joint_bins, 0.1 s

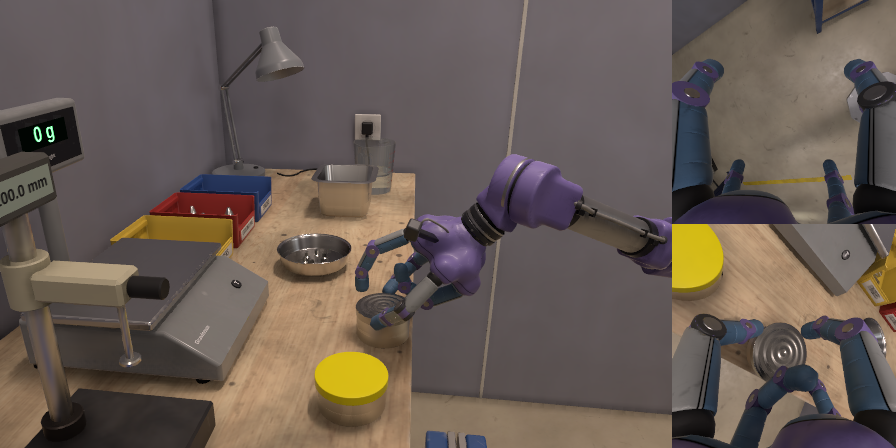R joints 12 33 105 43 -90 143, 680 -483 58, 64 -23 -73, -33 -94 0, 83, tips 0 -51 179, 45 0 179, -3 52 179, 26 0 113. L joints 11 119 130 -102 83 -65, 461 412 299, 31 11 -94, 17 -98 -6, 195, tips 0 110 179, 110 0 179, 0 -110 179, -110 0 179. Camera 830 228 474, -9 -93 -37, -99 10 -1

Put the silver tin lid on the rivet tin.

127 127 128 125 132 127 89 128 128 128 128 128 128 128 128 128 128 128 128 128 128 128 128 128 128 255 128 128 128 128 128 128 128 128 128 128 128 128
